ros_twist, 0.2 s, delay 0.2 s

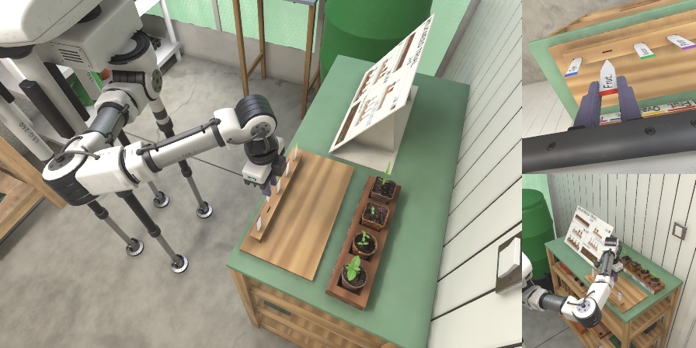R 662 -174 159, 9 0 -100, 13 99 1, 22. Base. Camera 798 -558 802, -21 53 -82, 95 31 -5

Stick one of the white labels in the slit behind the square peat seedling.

twist: {linear: {x: 0.101, y: 0.045, z: 0.186}, angular: {x: 0.00, y: 0.00, z: 0.00}}
gripper: {position: 0.018}
cmd_vel: {linear: {x: 0.000, y: 0.000}, angular: {z: 0.00}}
